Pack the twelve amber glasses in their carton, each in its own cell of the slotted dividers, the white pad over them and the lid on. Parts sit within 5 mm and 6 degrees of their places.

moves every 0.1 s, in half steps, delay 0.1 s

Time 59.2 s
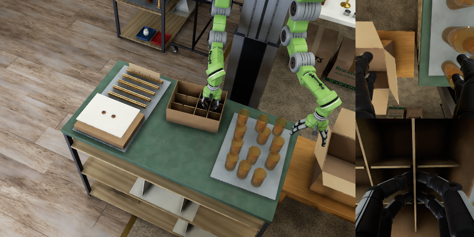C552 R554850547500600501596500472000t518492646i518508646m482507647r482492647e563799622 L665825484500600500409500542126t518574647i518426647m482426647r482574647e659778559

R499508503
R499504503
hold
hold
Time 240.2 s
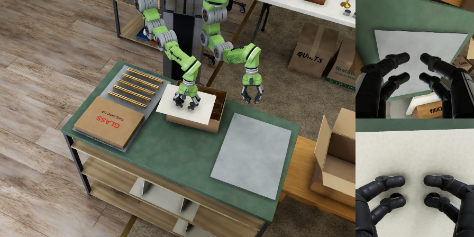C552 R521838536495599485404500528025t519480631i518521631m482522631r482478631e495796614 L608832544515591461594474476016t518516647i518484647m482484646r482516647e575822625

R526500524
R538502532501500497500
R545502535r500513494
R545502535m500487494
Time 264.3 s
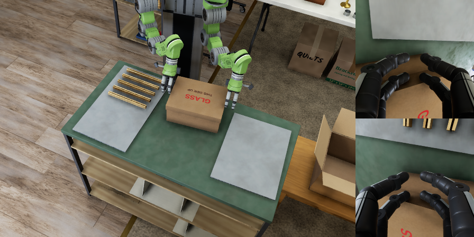C552 R497838564488591460526542587016t519484646i518516646m482516647r482484647e482829644 L579838539488591460473458413016t518516647i518484647m482484646r482516646e571829623

R503502505
Rm500500499r500500499e495478511
R504498502
hold
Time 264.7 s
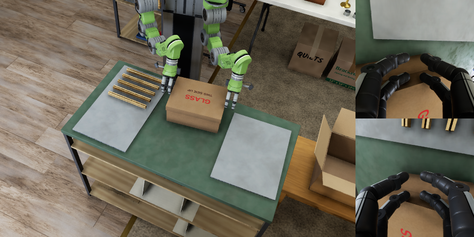C552 R497839564488591460526542587016t519484646i518516646m482516646r482484647e481830645 L579839540488591460473459413016t518516647i518484647m482485646r482516646e571829623

Lm500499500
R504502502 L494500502
R504512502 L494508502
R502520503 L492514503
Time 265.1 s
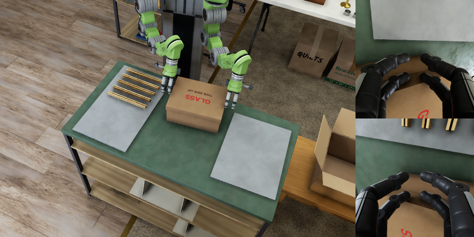C552 R497840564488591460526542587016t519484646i518516646m482516646r482484646e481830645 L579840540488591460473459413016t518516647i518484647m482484646r482516646e571830623

R502520503m500500501 L493518504r500500501
R504516502 L495516503
R504512502 L494510502
R504506502m500499500 L494506502
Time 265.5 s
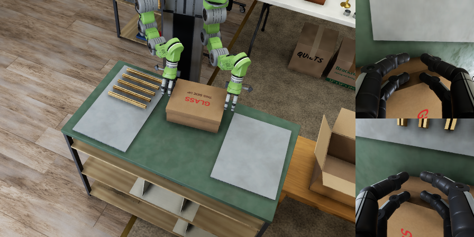C552 R497844564488591460526542587016t519484646i518516646m482516647r482484646e481833646 L579843540488591460473459413016t518516647i518484647m482484646r482516647e571832624

hold
L493500504
Lm500500501
L492500503
R499502503t500495500i500505500m500506500r500495500 L496500501t500504500i500496500m500495501r500503499
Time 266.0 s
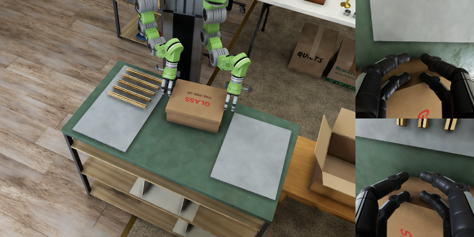C552 R497844564488591460526542587016t519484646i518516646m482516647r482484646e481834646 L579844540488591460473459413016t518516647i518484647m482484647r482516647e571832624

R487500506t500489500i500511500m500513500r500488500 L508498497t500510500i500491500m500488500r500510499
R479486505t500484500i500515500m500521500r500480500 L517486493t500514500i500486500m500481500r500518499
R481454496i500513500r500486500 L519458489t500513500i500486500m500483500r500517500
R488430489500502500500m500508500r500493500 L514432486m500491500r500509500
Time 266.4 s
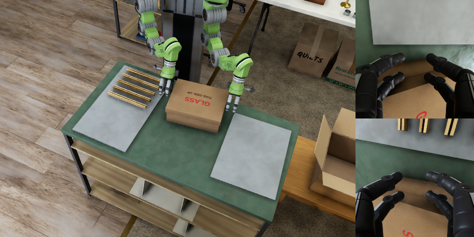C552 R494840564488591460526541587044t519469646i518529646m482532647r482468647e480831645 L582840538487591461473459413041t518529647i518472647m482469647r482530646e572829622

R492422484m500501500 L512422485m500498499
R494432487 L510422486
R495462496 L507422486
Rm500499500 L507434488
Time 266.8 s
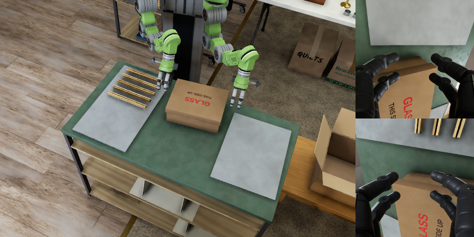C552 R493827561488591461527541587050t519467646i518533646m482534647r482466646e480821641 L585826534488591461473459413049t518533647i518467647m482467646r482533646e574818617

R497498502 L502462496
hold
Re497492509
hold
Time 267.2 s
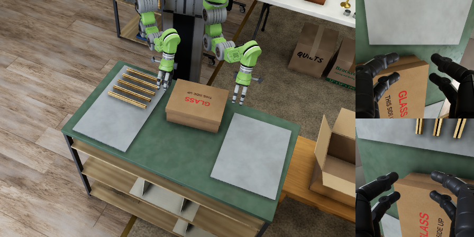C552 R493827561488591461527541587050t519467646i518533646m482533647r482466646e480820641 L585819533488591461473459413050t518533647i518467647m482467646r482533646e575811614

hold
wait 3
R497500502 L497498502
Re498498501 L494498502
hold
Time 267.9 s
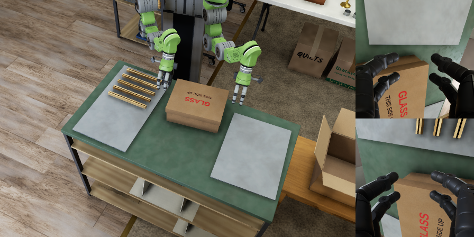C552 R493827561488591461527541587050t519467646i518533646m482533647r482466646e480819642 L585819533488591460473459413050t518533647i518467647m482467646r482533646e575811614

hold
hold
hold
hold
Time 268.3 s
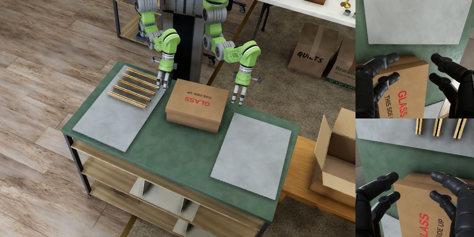C552 R492827561488591461527541587050t519467646i518533646m482533647r482466646e480819642 L585819533488591460473459413050t518533647i518467647m482467646r482533646e575811614

hold
hold
hold
hold
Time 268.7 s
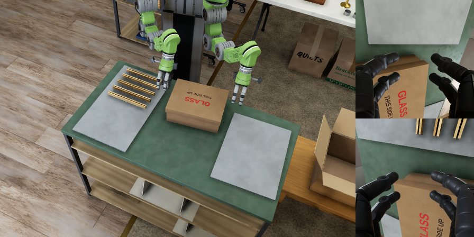C552 R492827561488591461527541587050t519467646i518533646m482533647r482466646e480819642 L585819533488591460473459413050t518533647i518467647m482467646r482533646e575811614

hold
hold
hold
hold
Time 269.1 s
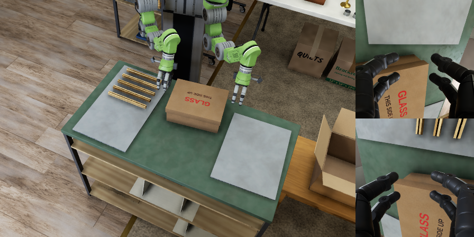C552 R492827561488591461527541587050t519467646i518533646m482533647r482466646e480819642 L585819533488591460473459413050t518533647i518467647m482467646r482533646e575811614

done
